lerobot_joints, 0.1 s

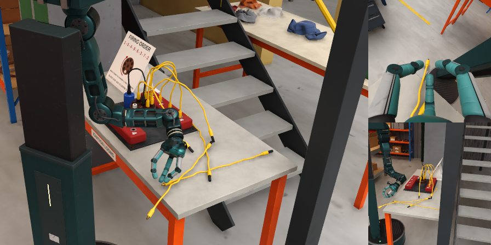R joints 66 3 90 -66 -76 -152, 23 -353 963, -75 2 -66, 19 96 -18, 30, tips 0 -23 152, 20 11 153, -20 12 152. Torso joints 826. Base. Camera -1161 -924 1952, 80 34 -50, 42 -91 6
{"j1.pos": 65.8, "j2.pos": 3.5, "j3.pos": 89.6, "j4.pos": -65.7, "j5.pos": -76.1, "j6.pos": -151.7, "grip.pos": 20, "thumb_x.pos": 0.0, "thumb_y.pos": -23.3, "thumb_z.pos": 152.5, "index_x.pos": 19.8, "index_y.pos": 11.4, "index_z.pos": 152.8, "middle_x.pos": -20.3, "middle_y.pos": 11.7, "middle_z.pos": 152.4, "t1.pos": 826.4, "forward.pos": 0.0, "left.pos": 0.0, "turn_left.pos": 0.0}

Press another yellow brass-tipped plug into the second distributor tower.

{"j1.pos": 65.5, "j2.pos": 1.0, "j3.pos": 87.5, "j4.pos": -62.6, "j5.pos": -70.9, "j6.pos": -156.1, "grip.pos": 20, "thumb_x.pos": 0.0, "thumb_y.pos": -23.2, "thumb_z.pos": 152.8, "index_x.pos": 20.1, "index_y.pos": 11.5, "index_z.pos": 152.9, "middle_x.pos": -20.4, "middle_y.pos": 11.6, "middle_z.pos": 152.4, "t1.pos": 826.5, "forward.pos": 0.2, "left.pos": 0.0, "turn_left.pos": 0.0}
